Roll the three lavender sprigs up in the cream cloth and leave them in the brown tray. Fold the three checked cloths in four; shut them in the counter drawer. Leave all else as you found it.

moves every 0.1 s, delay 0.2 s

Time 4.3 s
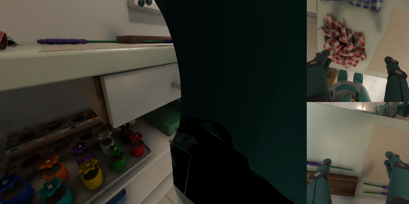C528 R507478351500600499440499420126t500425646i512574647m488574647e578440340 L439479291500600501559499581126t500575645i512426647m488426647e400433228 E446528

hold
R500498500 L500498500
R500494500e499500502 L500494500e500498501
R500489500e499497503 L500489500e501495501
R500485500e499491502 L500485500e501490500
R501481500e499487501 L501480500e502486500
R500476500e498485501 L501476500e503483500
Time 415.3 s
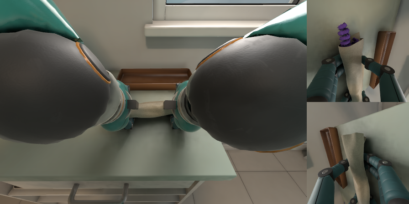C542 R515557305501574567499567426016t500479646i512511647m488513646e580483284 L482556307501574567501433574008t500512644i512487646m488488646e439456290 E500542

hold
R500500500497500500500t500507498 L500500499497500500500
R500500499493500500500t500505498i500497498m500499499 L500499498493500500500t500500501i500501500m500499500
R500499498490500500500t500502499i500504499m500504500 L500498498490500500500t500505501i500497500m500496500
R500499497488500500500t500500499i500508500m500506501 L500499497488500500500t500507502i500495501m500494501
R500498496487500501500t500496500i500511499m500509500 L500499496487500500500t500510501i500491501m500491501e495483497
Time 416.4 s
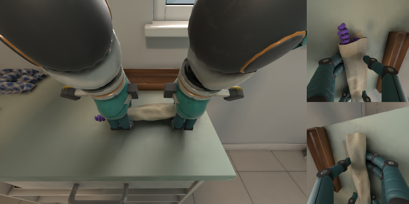C542 R515557302501590544498544410028t500477646i512522646m488522646e584476285 L483556304501590544501456590025t500522646i512479647m488480647e435447288 E500542

R500500492495499500500t500496500i500504500m500505500 L500499491495500500500t500506500i500494500m500494500
R500499491496500500500i500504500 L500499491495500500500t500503500i500497500m500497500
R500499491496500500500t500496500i500505500m500504500 L500499491495500500500t500505500i500495500m500494500e502495499
R500500492496500500500t500496500m500503500 L500499492496500500500m500497500e502494499
R500500494496500500500t500495500i500504500m500504500 L499499494496500500500t500505500i500495500m500494500
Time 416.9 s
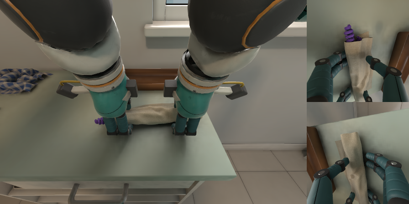C542 R515557298501594533499533406040t500471646i512528646m488528647e585475284 L483556300501595532501468595039t500529646i512472647m488473647e434444288 E500542

R500498496495500500500t500497500 L499499496495500500500t500503500i500497500m500497500
R500496499494500500500 L499497499494500501500t500503500m500497500
R500493500493500500500 L500493501493500501500t500501500m500499500
R501490501492500500500 L501490501493500500500
R500488501492500500500e502487501 L501487501493500500500e498488496
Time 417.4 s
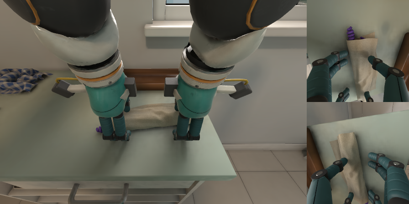C542 R515556295501597524499524403050t500466646i512533646m488533647e585474284 L482555297500597524502476597049t500534646i512468647m488467647e434441287 E500542

R500487501493500500500 L501487501493500500500e498489496
R500488502493500500500t500503500i500497500m500497500 L502488502493500500500t500497500i500503500m500503500e496493497
R500491504493500500500t500504500 L502491504493500500500t500496499i500503499m500503499e495498499
R500493506493500500500m500497500 L502493507493500500500t500497500i500504500m500504500e495501500
R500493510494500501500t500501500i500499500m500499500 L503494510494500500500t500498500m500502500
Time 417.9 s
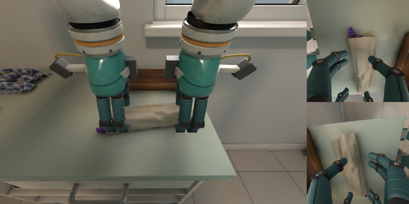C542 R515550295501599511499511401049t500466646i512533646m488533647e586468285 L483549297500599510502490599049t500534646i512468647m488467647e432436285 E500542

R501493514494500501500t500504499i500497500m500497500 L504493513494500500500t500495499i500504499m500504499
R501494516494500500500t500504500i500497500m500497500 L503495516494500500500t500495500i500505500m500505500
R501495518495500500500t500505500i500495500m500495500 L503495518495500500500t500495500i500505500
R501496518495500500500t500505500i500495500m500495500 L503496518495500500500t500496501m500504501
R501496517496500500500t500505500i500492500m500495500 L504496517496500500500t500496500i500505500m500504500
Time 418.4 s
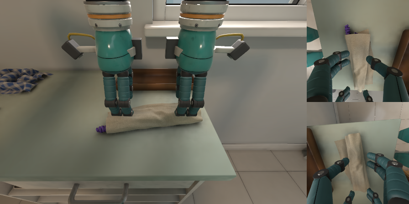C542 R515546301500600499498498400040t500471645i512529647m488529647e586467285 L485545303500600498502502600038t500528645i512473646m488473646e430439286 E500542

R501497515497500500500t500505500i500495500m500495500 L503498514497500500500t500495500i500505500m500505500
R501498511498500500500t500505500i500495500m500495500 L502498511498500500500t500495500i500505500m500505500
R500500506i500496500m500495500 L501499506t500499500i500501500m500501500
Ri500498500m500498500 Lt500496499i500503499m500503499
Rt500505498i500495499m500496499 Lt500499500i500501500m500502500
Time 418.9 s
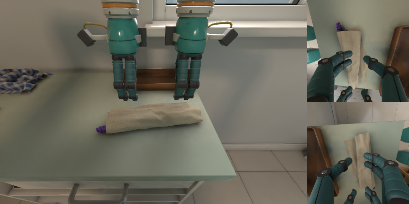C542 R516544309500600491498491400026t500478645i512521646m488522647e583467286 L486543311500600491502509600025t500521645i512480647m488479647e431444287 E500542

Rt500502500i500499500m500499500 Lt500497499i500503499m500503499
Ri500498500m500497500 L500501500t500500501i500501500m500502500
R501503502498500500500t500501500m500499500 L501503501498500500500t500498500i500501500
R502506504496500500500t500502500i500498500m500497500 L502507502496500500500i500502501m500502501
R503510506494500500500m500499500 L503510503494500500500t500498499i500501500m500501500
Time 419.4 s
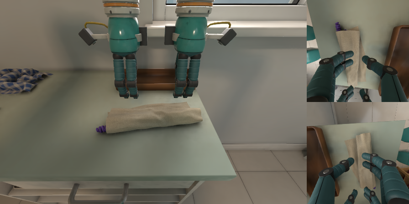C542 R516544310500600491499491400018t500482645i512518646m488518646e583467286 L486543311500600491502509600019t500518645i512482646m488482646e431444287 E500542

R503511507493500500500t500505499i500496499m500496499 L504511504493500500500t500495498i500504499m500504499
R503512507493500500500t500499500i500501500m500500501 L504512504493500500500t500501500i500501500m500501500
R503513507493500500500t500502499i500498499m500497499 L504513503493500500500t500498500i500502500m500502500
R503514506493500500500t500501501i500498501m500498501 L504513503493500500500t500500502i500502501m500502501
R503513506494500500500t500503501i500497501m500495500 L503513503494500500500t500497501i500504500m500504500
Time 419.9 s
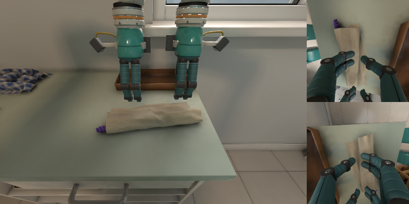C542 R517549313499598481498481402012t500486644i512515646m488515646e580472286 L488548313500598480502520598013t500515644i512485646m488485646e434453289 E500542

R502512504495500500500i500497501 L502512502496500500500t500497500i500505500m500504500
R501511503497500500500t500504500i500495500m500495500 L502511501497500500500t500495500i500505500m500505500
R500509502t500505500i500494500m500495500 L501509500t500495500i500505500m500505500
R500508500t500505500m500495500 L500508499i500505500m500505500
R500508499t500504500i500495500m500495500 L500507499t500495500i500505500m500505500
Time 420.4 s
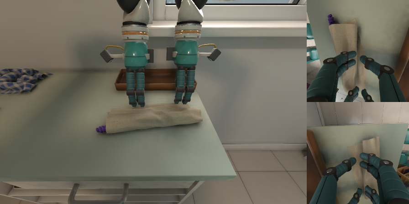C542 R518556315499595470499470405006t500488645i512512647m488511647e574478287 L489555313500595470502530595007t500513645i512489647m488488646e439462290 E500542

R500508499t500501499i500498499m500498499e498501501 L500507499t500495500i500505500m500505500
R500506499t500504498i500495498m500496498 L500506500t500495500i500505500m500505500
R500503499t500507497i500494497m500494497 L499504500t500495500i500505500m500505500
Rt500507498i500494498m500494498 L499503499t500499500i500501499m500501499
Rt500506498i500495498 L499503498501500501500t500499499i500503498m500503498
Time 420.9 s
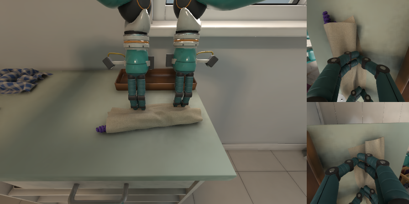C542 R518560315499596470499470404000t500494644i512506646m488505646e573479287 L489558313500595470502530595000t500505645i512495647m488495647e439465290 E500542

R500501498504500500500t500502499i500498499m500498499 L499503497504500500500t500501499i500501498m500500498
R500500496508500500500t500496501i500502500m500503500 L499502496507500500500t500503500i500499499m500499499
R500500496508500499500t500489502i500509501m500509501 L499501495507500500500t500510501i500492500m500492500
R500500496507500499500t500492502i500506501m500506501 L500501495506500500500t500507501i500495500m500496500
R500501496506500500500t500485502i500511501m500510501 L499502496505500500500t500514501i500490500m500491500
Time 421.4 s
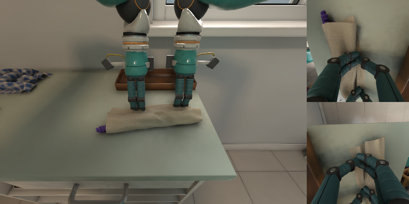C542 R518560314499597476499476403000t500496644i512505646m488505646e576479286 L489559313500597476502524597000t500504644i512495647m488494646e438462290 E500542

R501501497505500500500t500488502i500504500m500504500 L499501497505500500500t500511502i500496500m500496500
R501501497503500500500t500482502i500508500m500509500 L499501497504500500500t500517502i500492500m500492500
R500501497503500500500t500486502i500503500m500504500 L499502497503500500500t500515503i500495501m500495501
R500502497503500500500t500482501i500508500m500508500 L499502497502500500500t500518502i500493500m500493500
R501502498502500500500t500485501i500505500m500505500 L499502497502500500500t500517502i500495500m500495500
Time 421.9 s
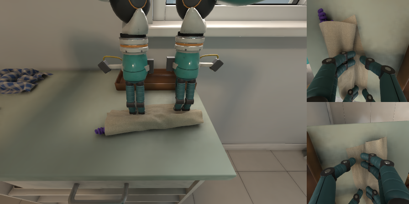C542 R518560312500599486498486401013t500485644i512514646m488515647e580477286 L489559311500599485502515599010t500514644i512486646m488486646e436457290 E500542

R501502498501500500500t500483501i500508500m500507500 L499503498t500518502i500494500m500492500
R501503497501500500500t500485501i500507500m500506500 L499503498501500501500t500517502i500493500m500491500
R500503497501500500500t500486501i500507500m500507500 L499503497502500501500t500515502m500494500
R501503498501500500500t500487501i500508500m500508500 L499504497t500515502i500494500m500495500
R501503498501500500500m500506500 L499504498500499500500
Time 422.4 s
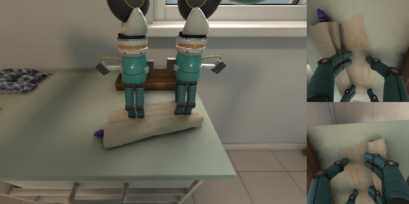C542 R518560310500600490499490401039t500468644i512524646m488524647e582476286 L489558309500599489502511599034t500529644i512477647m488477646e436455290 E500542

R501503498t500490501i500508500m500506500 L499504498500500500500t500513501i500495500m500495500
R501503497500500499500t500493501i500507500 L499504497500500500500t500510501i500496500
R501503497t500495501i500507500m500504500 L499504497t500508501m500497500
R501503499500500500500t500500501i500498500m500497499 Lt500500501i500503500m500503500
Rt500507500i500494500m500494499 Lt500493500i500507499m500506499
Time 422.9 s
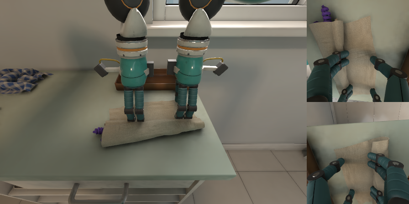C542 R518559308500600493499493400056t500458645i512532646m488532647e583475285 L489558308500600492502508600052t500539645i512470647m488470646e436453290 E500542

R501503500t500511499i500490499m500491499 Lt500489499i500509498m500509499
Lt500489499
Rt500508499i500494499m500494499 Lt500491499i500506499m500506499
Ri500496500m500496500 Lt500500501i500492501m500492501
Lt500503502
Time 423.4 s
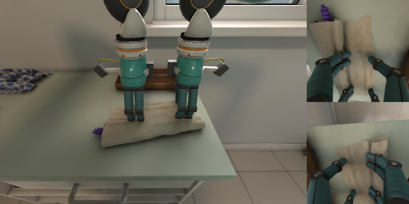C542 R518560308500600493499493400043t500465645i512526646m488526646e583475285 L489558307500600493501507600038t500532644i512477645m488477646e436452289 E500542

Rt500501501i500499501
Lt500505502
hold
Ri500499500 Lt500505502
Lt500506502
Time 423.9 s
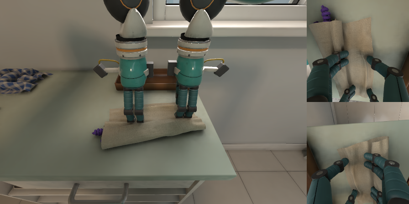C542 R518560308500600493498493400036t500469645i512522646m488522646e584475285 L489558307500600492501508600043t500530645i512470646m488470647e436453290 E500542

Rm500500501 L499504499500500500500
Rt500499500 L499504499501500500500t500506501
R500502499500500500500 L499504500501500500500t500506501
R500502499501500500500m500499500 L499503500501500501500t500506501e505497500
L499503499501500501500t500508501i500498500m500498500
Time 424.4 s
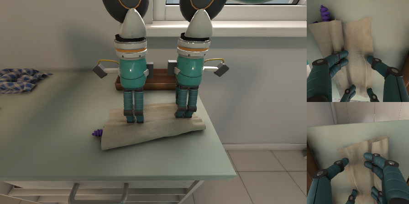C542 R518560308500600493498493400036t500469645i512522646m488522646e584475285 L489558307500600494501506600044t500531646i512469646m488469647e436452289 E500542

Ri500503500m500503500 L500503498501500500500t500508501
R500501500500500500500i500507500m500506500 Lt500509500i500496500m500496500
Rt500496500i500513500m500513500 L499503498
R500501499t500499501i500508501m500508500 L499503497t500508500i500495501m500495500
Rt500494501i500508501m500509500 L499502497
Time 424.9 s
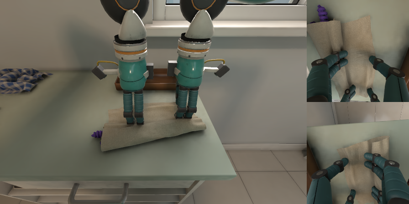C542 R518560308500600495498495400038t500468645i512524646m488524647e584475285 L489558307500600497501503600052t500537646i512468646m488468647e437450289 E500542

Rt500495501i500505500 L500502498t500507500i500495500m500495500
Rt500494501i500504500 L500502498m500496500
Rt500494501 L500502497t500506500i500496500m500494500
Rt500495500 L500502497500500500500i500497500m500494500
R501502499t500495500i500502500m500502500 Lt500506500i500496500m500491500
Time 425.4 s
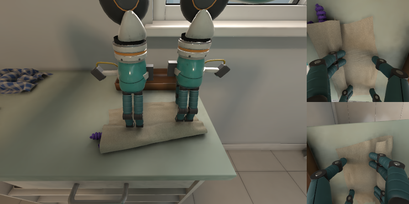C542 R518560307500600495498495400054t500464645i512535647m488535647e584475285 L489558305500600497502503600064t500543646i512462647m488463646e437449289 E500542

L499502497m500491500
Rt500497500i500503500 L499502497t500506500i500496500m500489500
Ri500503500 L499502497m500489500
R500501500i500503500 L500502497m500491500
hold
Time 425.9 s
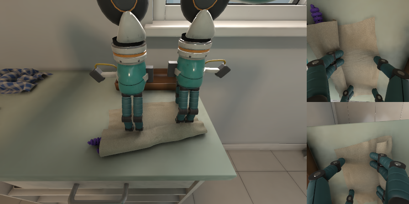C542 R518560307499600495498495400059t500460646i512536647m488537647e584475285 L489558304500600497502503600074t500548645i512458647m488457646e438449289 E500542

Rt500499500 Lt500502500i500499500
Ri500502500 L499502499t500501500i500501500m500497500
Rt500499500 Lt500495500i500504500m500503500
Rt500500501 L499501499t500491500i500506500m500506500
Rt500501500 L499498499t500490500i500507500m500508500
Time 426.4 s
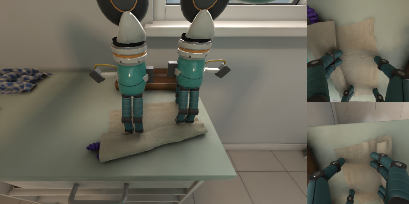C542 R518560307500600495498495400061t500460645i512538646m488537646e584475285 L489558304500600497502503600077t500549646i512456647m488454647e438448289 E500542

L499493500t500490499i500507499m500508499
L500489501t500493499i500507499m500507499
L500487500t500503500i500497500m500498500
L499487500
R500501499i500500501 L498489500499500500500t500501501i500499501m500500501
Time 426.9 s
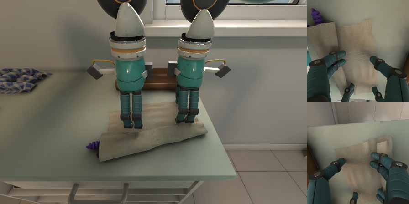C542 R518560307500600495498495400060t500461645i512539646m488537646e584475285 L489556303500600497502503600056t500537645i512464646m488463646e437446288 E500542

Ri500499500 L496493498499501500500
Rt500501500 L493495496500502500500t500496500i500504500m500504500
L488496493500504500500t500495500i500505500m500505500
L483496489500506500500t500495500i500505500m500509500
L479496486500507500500t500495500i500505500m500505500
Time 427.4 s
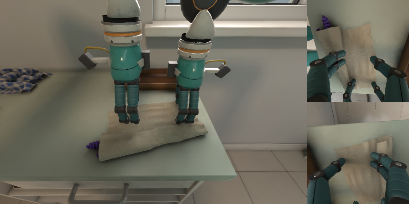C542 R518560307500600495498495400060t500461645i512538647m488537646e584475285 L487550303500600497503503600058t500538646i512464647m488463647e434443287 E500542

L476496485499508500500t500492500i500509500m500508500
L474497484499509500500t500490500i500505500
L474498483500509499500i500508500m500509500
L476498482500509499500t500497500i500501500m500501500
L477498483499508500500t500496499i500505499m500504499e483491492
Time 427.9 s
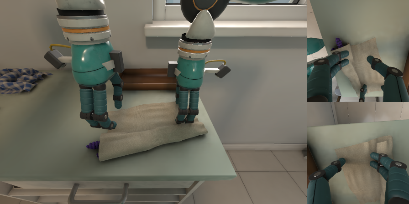C542 R518560307499600495498495400059t500461645i512538647m488537646e584475285 L475548295500600496517503598040t500529646i512472647m488472647e423438284 E500542

L480498486499507500500t500496500i500504500m500503500
L483500488500507500500t500488500i500512500m500512500
L486502489500506500500i500511500e484503495
L488504490500505500500t500495500i500505500m500505500e482510496
L489507491499505500500t500495500i500506500m500506500e486510498
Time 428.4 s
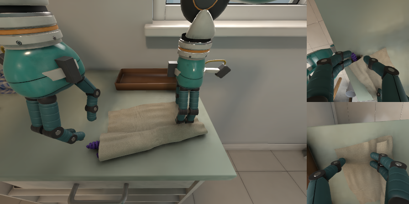C542 R518560307499600495498495400059t500461645i512538647m488537646e584475285 L463547287500600497532503595025t500521646i512479647m488478647e414434280 E500542

Rt500501501 L490510491499504500500t500495500i500505500m500505500e492508499
L493510494500503500500
L496510496t500495500i500506500m500506500
R500502500500500500500 L498511497500501500500t500495500i500505500m500505500
L499510499i500505500m500505500e496512502
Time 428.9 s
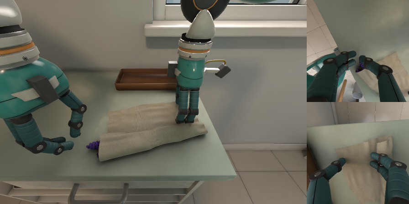C542 R518560307500600495498495400058t500462646i512538647m488537646e584475285 L458551283500600497539503592005t500511646i512489647m488489647e407438279 E500542

L500509500t500498499i500502499m500502499e494514502
Rt500499499 L500509500t500494497i500505498m500505498e496513502
L501508500t500491496i500507497m500507497e499510502
L501505501
R500501500 Lt500495499i500504499m500504499
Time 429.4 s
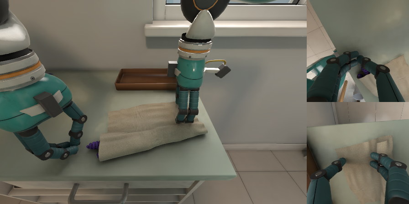C542 R518560307500600496498496400058t500462646i512538647m488537646e584475285 L457557282500600496540503591000t500505645i512494646m488494646e406444280 E500542

L500501500t500499500i500501500m500501500
hold
hold
hold
Rt500499501
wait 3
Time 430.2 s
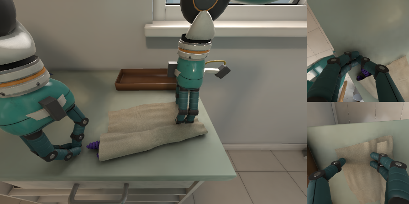C542 R518560307500600496498496400059t500462645i512538647m488537646e584475285 L457558282500600497540503592000t500504645i512495646m488495646e406446281 E500542

hold
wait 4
L501500500500504500500
L503500500500507500500
L505500501500509500500
L506499501500510499500
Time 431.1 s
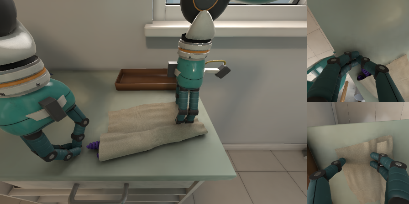C542 R518560307500600496498496400059t500462646i512538647m488537646e584475285 L458558282500600497544503590000t500504645i512495646m488495646e406446281 E500542

L506499501500509499500
L505500501500507500500
Rt500498500 L505500501
L505500501500501500500
L505500501
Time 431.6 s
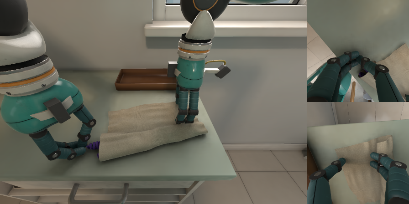C542 R518560307500600496498496400059t500462646i512538647m488537646e584475285 L461558282500600497557503582000t500504645i512495646m488495646e409446282 E500542

L505500501
L506500502t500496498i500504499m500504499
L506500502t500498499i500502499m500502499
Rt500499500 L505500501
L505501501
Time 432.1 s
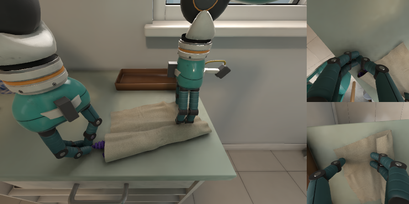C542 R518560307500600496498496400059t500461646i512538647m488537646e584475285 L464558283500600497557503582000t500504645i512495646m488495647e411446283 E500542

L505501501
L505500501
L504500501
L503500501
L503500501
